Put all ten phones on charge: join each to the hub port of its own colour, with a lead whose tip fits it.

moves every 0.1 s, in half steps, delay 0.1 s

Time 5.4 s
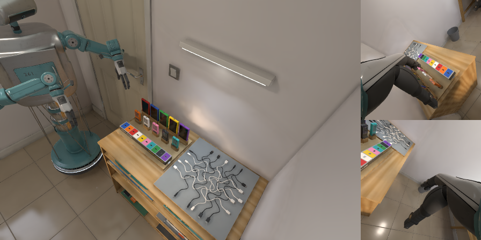C545 R371693435500600500558500419096t515488623i521606624m504606625e291659424 L426677504500600500441500581096t515512623i521394624m504394625e400671581

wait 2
R501502502502500499500
R499506504508500500500
R500510508512500499500e495500495
R499514511516500498500e492498492
R500516515522502498500e490500492
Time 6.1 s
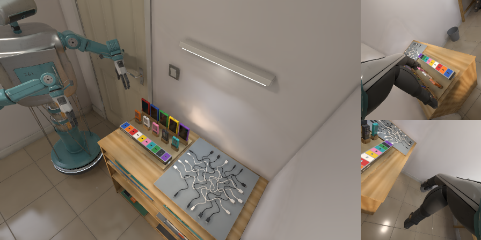C545 R371695436500600505558504419096t515488623i521606624m504606625e290660424 L426677504500600500441500581096t515512623i521394624m504394625e400671581

R499518521528502497500e487502491
R498518525532504496500e485504490
R497518528538506496500e482504488
R498516532544508495500e480504487
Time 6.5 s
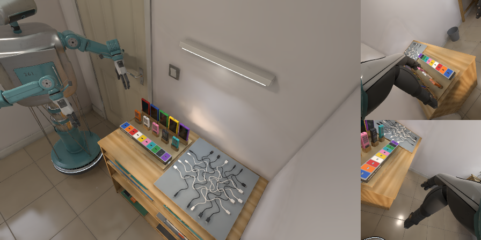C545 R370698441503597524557518420096t515488623i521606624m504606625e287660422 L426677504500600500441500581096t515512623i521394624m504394625e400671581

R499510533548512495500e477504485
R497504536554514494500e476504486
R499494535559518495500e473504484
R501484535565524495500e471504485
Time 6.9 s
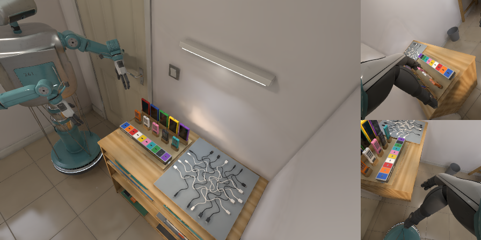C545 R370700450510582556552544427096t515488623i521606624m504606625e283661419 L426677504500600500441500581096t515512623i521394624m504394625e400671581

R505474528569528494500e469506483
R509462518573532495500e467504484
R511452510578538496500e467504484
R513440494580542497500e462504483
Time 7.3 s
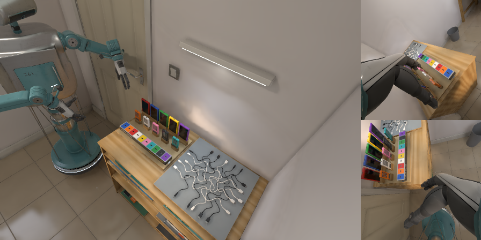C545 R372693457527545585541574447096t515488623i521606624m504606625e277662416 L426677504500600500441500581096t515512623i521394624m504394625e400671581

R516434475584546498500e460504484
R520428451587550500500e459504486
R520428426592556503500e457504487
R518430402594558504500e455504487
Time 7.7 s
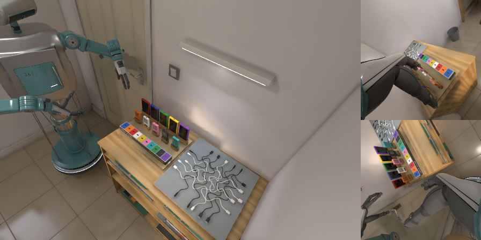C545 R377677452557491582531594488096t515488623i521606624m504606625e268662412 L426677504500600500441500581096t515512623i521394624m504394625e400671581

R511438379594560504500e455502487
R503450363596562504500e456502489
R494464359598560503500e457504493
R487472371596554502500e464506495
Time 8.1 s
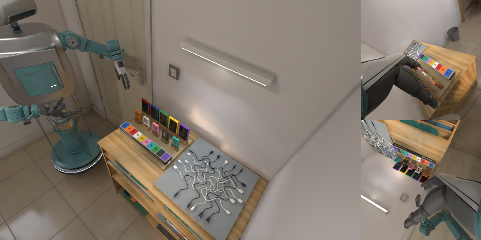C545 R380661421585451519537581545096t515488623i521606624m504606625e257663409 L426677504500600500441500581096t515512623i521394624m504394625e400671581

R483478395591544501500e471510499
R484484424588534497500e478514504
R487490452584528496500e485516506
R487502468581522499500e489518505
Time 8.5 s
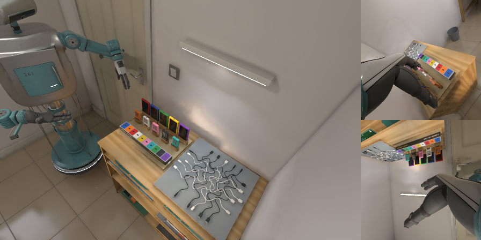C545 R377657399583456466553546571096t515488623i521606624m504606625e253664409 L426677504500600500441500581096t515512623i521394624m504394625e400671581

R487512474579518502500
R480524462581522508500
R459540432577534517500e477514506
R432550400567544526500e468512504
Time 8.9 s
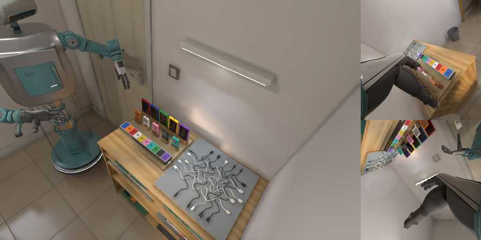C545 R372662389573495432568497573096t515488623i521606624m504606625e249668411 L426677504500600500441500581096t515512623i521394624m504394625e400671581

R407556382552550534500e463508501
R390554380541552537500e461504500
R379550394536550536500e461500502
R371546412535546532500e463500501
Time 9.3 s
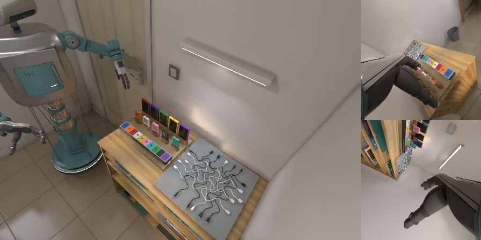C545 R354674367546533418588493546096t515488623i521606624m504606625e243669411 L426677504500600500441500581096t515512623i521394624m504394625e400671581

R370540431535544530500e463498501
R372536447533540531500e468496502
R376530462532536529500e469494502
R380526478532532527500e472496503
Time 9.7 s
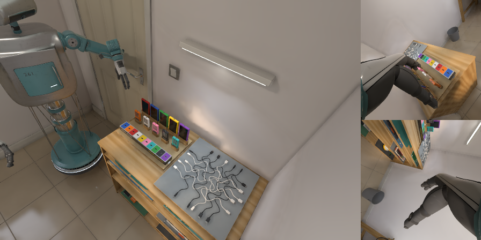C545 R325684352509561421598506516096t515488623i521606624m504606625e234669411 L426677504500600500441500581096t515512623i521394624m504394625e400671581

R388518490531528523500e474496503
R398514496528524521500e476494502
R408510504526522520500e480494501
R417506507524520519500e482494503
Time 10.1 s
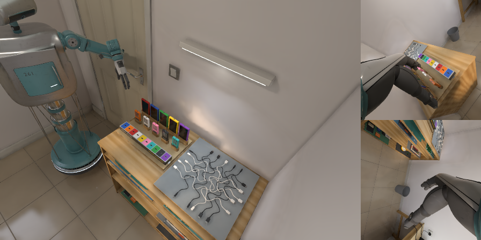C545 R300689349483576438598522499096t515488623i521606624m504606625e228668412 L426677504500600500441500581096t515512623i521394624m504394625e400671581

R426502511521516515500e484496502
R435500513520514513500e486496502
R447500512517512510500e488496501
R457498509513510509500e490496501
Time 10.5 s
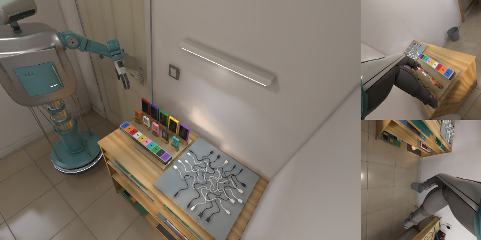C545 R283690352467582454594533492096t515488623i521606624m504606625e224667413 L426677504500600500441500581096t515512623i521394624m504394625e400671581

R465498509510508508500e492496500
R477498508508504506500e496498501
R486500504505502503500
hold
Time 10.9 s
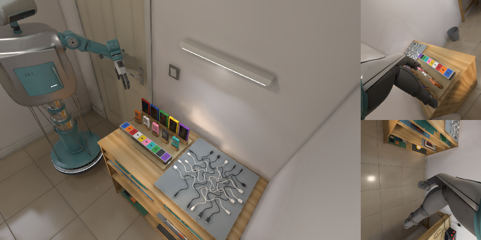C545 R275690355460584462591539490096t515488623i521606624m504606625e222666413 L426677504500600500441500581096t515512623i521394624m504394625e400671581

R500500500
hold
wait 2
R500500500 B501499502
B502496505
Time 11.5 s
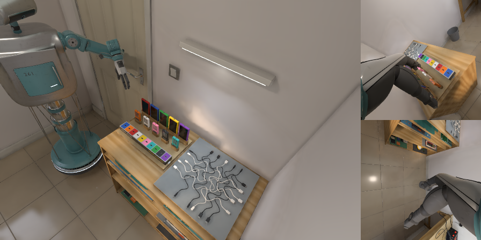C545 R275690355460584463591540490096t515488623i521606624m504606625e222666413 L426677504500600500441500581096t515512623i521394624m504394625e400671581

B504491510
B507487514
B509484518
B511481523
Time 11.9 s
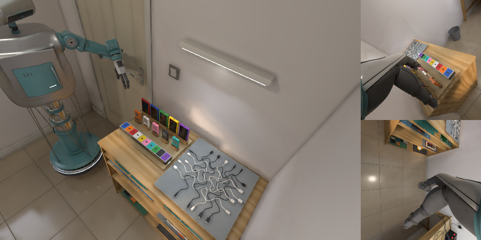C545 R278690351461584462592539493096t515488623i521606624m504606625e223666408 L425677505500600500439500579096t515512623i521394624m504394625e397671581

B513477527
B516474531
B518471535
B519468539
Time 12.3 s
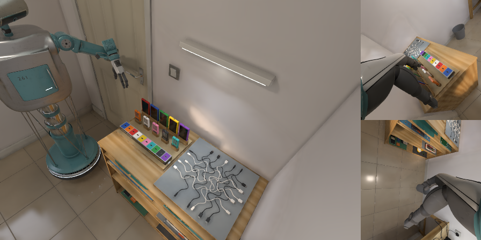C545 R287690341464584459592540500096t515488623i521606624m504606625e228666393 L422677506500600500433500574096t515512623i521394624m504394625e387671579

B521464543
B523461546
B525459550
B527456553
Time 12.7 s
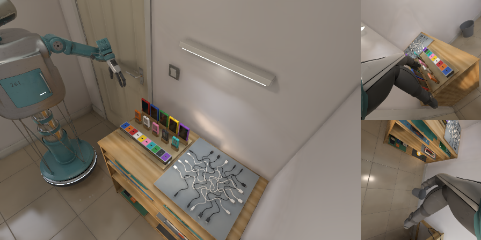C545 R307690324470584454591540514096t515488623i521606624m504606625e243666363 L415677507500600500423500563096t515512623i521394624m504394625e368671573

B528454556
B530451559
B531449561
B533447564
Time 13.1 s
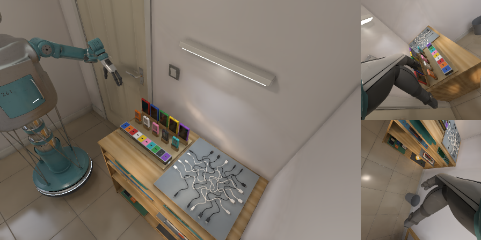C545 R329690309478584450588540527096t515488623i521606624m504606625e258666341 L409677507500600500414500551096t515512623i521394624m504394625e354671567

B534445567
B535444569
B536443570
B538441572
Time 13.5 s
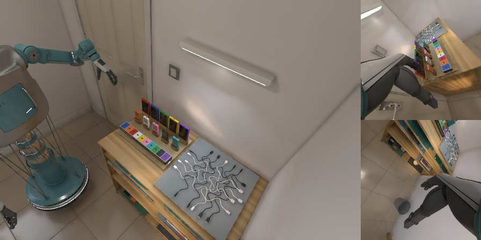C545 R362690296488584447580540545096t515488623i521606624m504606625e286666313 L400677505500600500405500532096t515512623i521394624m504394625e334672553

B539439573
B539439574
B539439575
B539438576
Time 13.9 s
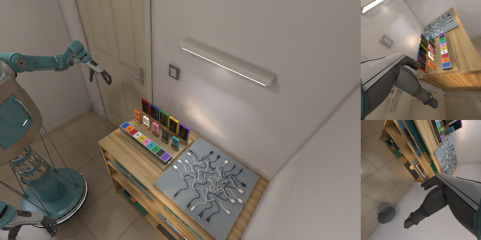C545 R402690289500584446568540562096t515488623i521606624m504606625e323666288 L391677501500600500401500510096t515512623i521394624m504394625e316672533

B540437576
B540437576
B540438577
B539438576
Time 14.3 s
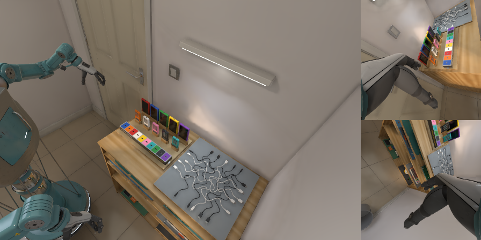C545 R443690291513584447552540576096t515488623i521606624m504606625e367666272 L382677495500600500401500486096t515512623i521394624m504394625e302672509

B539439575
B539439574
B538440573
B537441572
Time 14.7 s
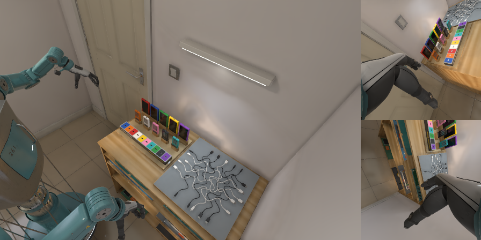C545 R486690305526584452530540587096t515488623i521606624m504606625e423666268 L375677487500600500408500461096t515512623i521394624m504394625e294672476

B536443570
B535444568
B534446566
B533447564
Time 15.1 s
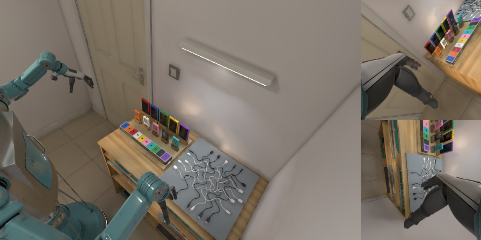C545 R514690323535584458513540591096t515488623i521606624m504606625e455666272 L371677480500600500417500444096t515512623i521394624m504394625e293672457

B531449561
B530452559
B528454556
B526456552
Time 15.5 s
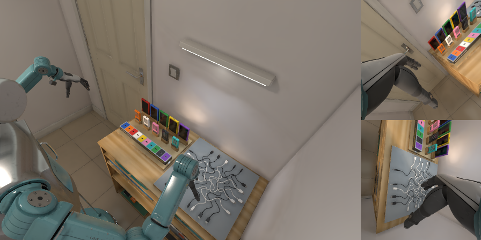C545 R540690345542584466496540592096t515488623i521606624m504606625e490666284 L369677472500600500429500430096t515512623i521394624m504394625e297671434

B525459549
B523462546
B521465542
B519468538
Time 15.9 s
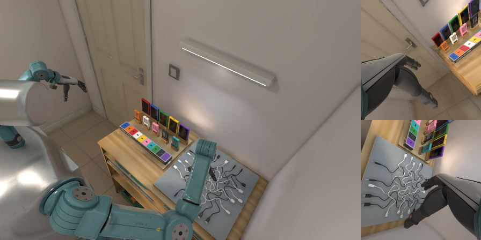C545 R556690366547584473482540590096t515488623i521606624m504606625e517666298 L368677465500600500441500419096t515512623i521394624m504394625e303671417

B517472534
B514475530
B512478526
B511481522
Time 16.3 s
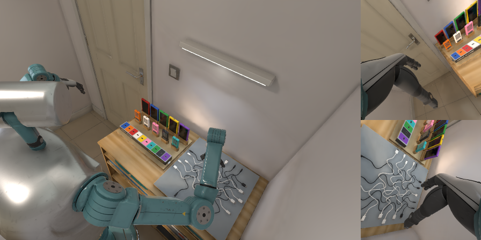C545 R566690382550584478472540587096t515488623i521606624m504606625e534666311 L368677461500600500450500414096t515512623i521394624m504394625e308671405

B509485518
B506489514
B504492509
B502496505
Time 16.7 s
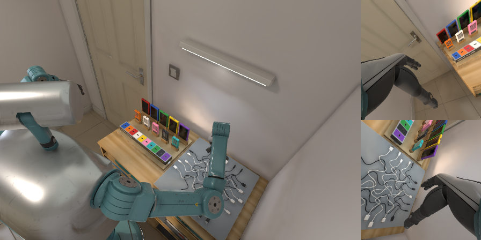C545 R570690392551584481467540586096t515488623i521606624m504606625e543666318 L368677458500600500455500411096t515512623i521394624m504394625e312671400

hold
hold
hold
hold
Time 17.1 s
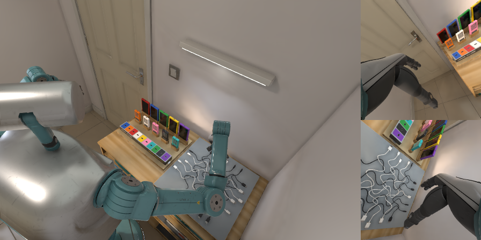C545 R571690393551584481466540585096t515488623i521606624m504606625e544666319 L368677458500600500456500410096t515512623i521394624m504394625e312671399

hold
R500506500 L500506500
R500518500e502516500 L500518500e496512499
R500536500e506532499 L500536500e494526501
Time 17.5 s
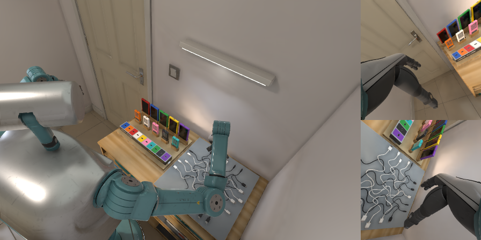C545 R571690393551584481466539585096t515488623i521606624m504606625e544666319 L368678458500600500456500410096t515512623i521394624m504394625e312672399

R500550502e506544499 L502550502e496540501
R502554502e507546497 L502554502e498546498
R500550500e507544497 L500550500e500546500
R500544498e507542497 L498544500e500546502
